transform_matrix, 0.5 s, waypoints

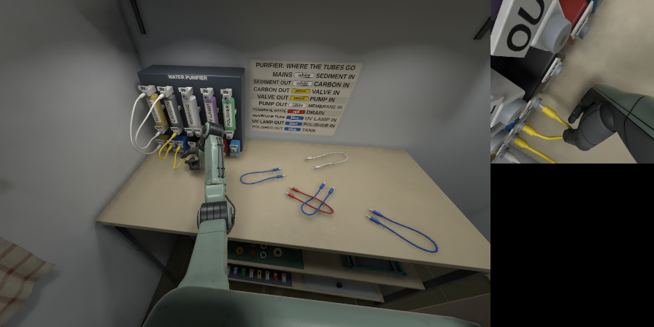R 399 -691 58, 94 -6 -33, -33 1 -94, 5, tips 19 39 149, 21 74 150, 8 53 90, -13 48 79. Base. Head -84 43. Camera 38 -83 626, 7 -73 -68, -100 -10 0
matrix: -0.061 -0.335 0.940 0.399 -0.998 0.008 -0.062 -0.691 0.013 -0.942 -0.335 0.058; gripper: 0.005; thumb: 0.019 0.039 0.149; index: 0.021 0.074 0.150; middle: 0.008 0.053 0.090; ring: -0.013 0.048 0.079
base: 0.000 0.000 0.000
head: -1.472 0.749

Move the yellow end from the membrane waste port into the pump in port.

matrix: -0.278 -0.315 0.908 0.390 -0.957 0.010 -0.290 -0.723 0.082 -0.949 -0.304 0.065; gripper: 0.004; thumb: 0.020 0.039 0.148; ring: -0.014 0.048 0.080
